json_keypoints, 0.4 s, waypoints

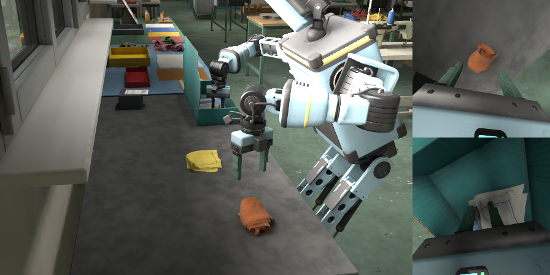R 395 -390 30, 1 0 -100, 98 -19 1, 30. L 483 463 161, 0 1 -100, -92 -40 0, 80. Base. Camera 801 1470 710, -17 -90 -40, -98 18 2
{"right": {"points": [393.8, -390.1, 149.7, 370.1, -385.8, 29.5, 419.5, -395.1, 29.9]}, "left": {"points": [483.0, 462.5, 280.7, 437.0, 443.5, 160.6, 528.4, 483.4, 160.7]}, "base": [0.0, 0.0, 0.000]}

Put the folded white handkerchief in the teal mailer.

{"right": {"points": [393.8, -390.1, 179.4, 370.2, -385.0, 59.2, 419.2, -396.0, 59.6]}, "base": [0.0, 0.2, 0.000]}
